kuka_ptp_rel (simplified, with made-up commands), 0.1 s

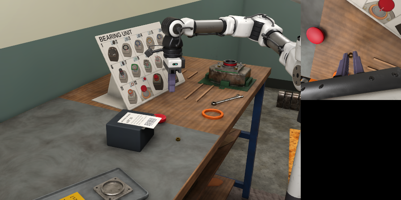R joints 23 101 -83 108 -77 93 17, 635 251 935, 0 0 -100, 94 -35 0, 12. Torso joints 580. Base. Camera -357 867 1360, 82 -44 -38, -47 -88 0

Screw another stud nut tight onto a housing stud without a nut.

PTP_REL {A1 0.22, A2 0.00, A3 0.04, A4 0.10, A5 0.02, A6 0.02, A7 -0.11}
GRIP(9.9)
